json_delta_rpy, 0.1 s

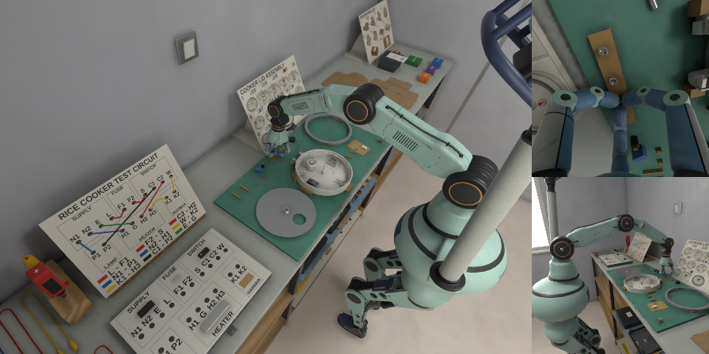R 651 -1 20, 0 0 -100, -71 70 0, 7, tips 0 -11 132, 10 6 133, -10 5 132. Base. Camera 99 831 967, 39 -54 -74, -79 -62 4

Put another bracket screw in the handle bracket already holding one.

{"arm": {"grip": 0.04, "middle": {"middle_x": 0.0, "middle_y": 0.5, "middle_z": 1.0}}}
